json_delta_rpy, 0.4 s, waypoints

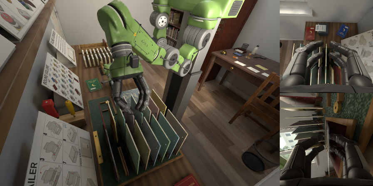R 493 20 68, -1 96 -29, -1 -29 -96, 15, tips 18 -16 146, 18 15 147, -18 16 146, -18 -14 146. L 555 485 413, 0 61 -79, 100 -1 0, 14, tips 18 15 147, 18 -15 147, -18 -15 146, -18 15 146. Base. Camera 655 717 695, -33 -67 -66, -91 40 5

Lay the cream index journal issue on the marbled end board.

{"right": {"position": {"x": 0.3, "y": -6.1, "z": 3.9}, "rotation": {"roll": 0.2, "pitch": -0.4, "yaw": -0.1}, "grip": 0.11, "thumb": {"thumb_x": 0.0, "thumb_y": 0.4, "thumb_z": 0.0}, "index": {"index_x": 0.0, "index_y": -1.0, "index_z": -0.2}, "middle": {"middle_x": 0.0, "middle_y": -0.3, "middle_z": 0.1}, "ring": {"ring_x": 0.0, "ring_y": -0.8, "ring_z": 0.1}}, "left": {"position": {"x": -0.3, "y": -0.2, "z": 0.8}, "rotation": {"roll": 0.8, "pitch": 0.0, "yaw": 0.0}, "thumb": {"thumb_x": 0.0, "thumb_y": 1.0, "thumb_z": -0.7}, "index": {"index_x": 0.0, "index_y": -0.5, "index_z": 0.2}, "middle": {"middle_x": 0.0, "middle_y": -0.1, "middle_z": 0.0}, "ring": {"ring_x": 0.0, "ring_y": 0.1, "ring_z": 0.0}}, "base": {"forward": -0.3, "left": -0.1, "turn_left": 0.0}}
